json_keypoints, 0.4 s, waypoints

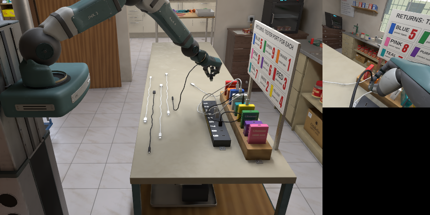R 650 457 189, 5 45 -89, 98 15 13, 3, tips 17 34 124, 17 59 126, 7 45 63. Base. Camera 441 -782 639, -3 89 -45, 100 2 -1
{"arm": {"points": [644.7, 403.6, 295.7, 639.1, 455.5, 187.0, 661.8, 458.9, 190.0], "thumb": [16.7, 34.2, 124.0], "index": [16.9, 59.4, 126.2], "middle": [6.9, 45.4, 62.5]}, "base": [0.0, 0.0, 0.000]}

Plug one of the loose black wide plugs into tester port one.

{"arm": {"points": [660.4, 394.0, 230.9, 655.9, 455.6, 127.6, 675.9, 456.3, 129.1], "thumb": [19.3, 50.9, 118.1], "index": [18.7, 43.6, 120.6], "middle": [6.9, 45.4, 62.4]}}
